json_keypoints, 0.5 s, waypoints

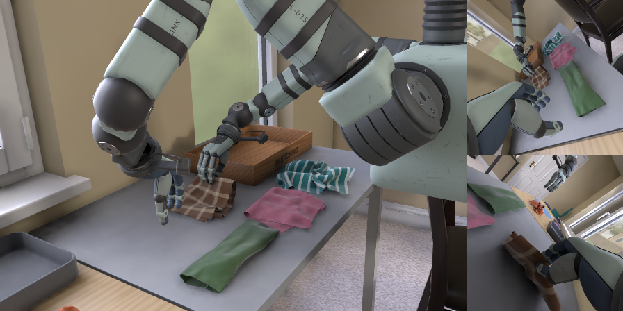R 566 -41 798, 2 33 -94, 0 94 33, 0, tips 14 38 101, 19 52 105, 3 50 105, -11 47 103. L 392 301 902, 2 -5 -100, -36 93 -5, 40, tips 13 -14 105, 18 -66 106, 3 -66 105, -10 -66 102. Base. Camera -79 778 1223, 54 -77 -33, -82 -56 -4
{"right": {"points": [563.4, -80.4, 911.5, 566.2, -50.5, 794.9, 566.1, -31.6, 801.5], "thumb": [14.5, 38.3, 101.3], "index": [18.6, 51.5, 105.1], "middle": [3.4, 50.1, 104.6], "ring": [-11.0, 46.8, 102.7]}, "left": {"points": [390.6, 306.5, 1022.1, 381.8, 328.4, 900.7, 403.2, 272.7, 903.8], "thumb": [12.6, -13.5, 104.6], "index": [17.8, -65.8, 105.5], "middle": [3.0, -65.9, 105.5], "ring": [-10.5, -66.2, 102.5]}, "base": [0.0, 0.0, 0.000]}

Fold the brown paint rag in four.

{"right": {"points": [562.4, -100.0, 886.0, 565.1, -72.3, 768.8, 565.1, -53.2, 775.0], "thumb": [15.5, 51.6, 95.1], "index": [17.4, 39.2, 100.5], "middle": [3.7, 44.2, 101.7], "ring": [-10.9, 46.6, 102.2]}, "left": {"points": [390.4, 306.8, 1022.1, 381.6, 328.7, 900.7, 403.1, 272.8, 903.8], "thumb": [12.7, -13.2, 104.6], "index": [17.8, -65.5, 105.5], "middle": [3.0, -65.5, 105.4], "ring": [-10.4, -65.8, 102.5]}}
